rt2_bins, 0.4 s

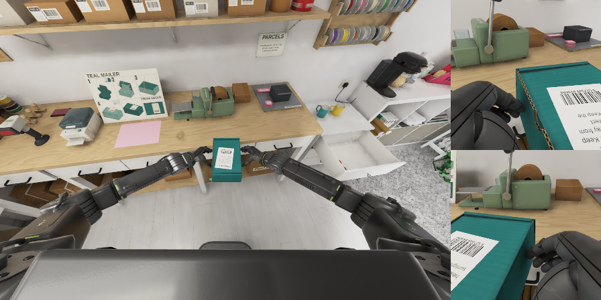R 519 -82 968, 2 67 -75, 100 -4 0, 76, tips 12 -2 104, 18 88 104, 3 86 105, -10 86 102, -23 84 88. L 517 71 966, 4 -67 -74, -100 -6 0, 77, tips 7 4 104, 15 -85 105, 3 -85 105, -11 -86 102, -23 -85 87. Base. Head 0 54. Camera 124 2 1585, 58 0 -81, 0 -100 0

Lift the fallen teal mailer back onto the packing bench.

0 128 128 128 128 128 128 13 128 128 128 128 127 128 128 128 128 128 128 128 128 128 128 128 128 128 128 128 128 9 128 128 128 128 128 128 128 128 128 128 128 128 128 128 128 187 77 135 128 128
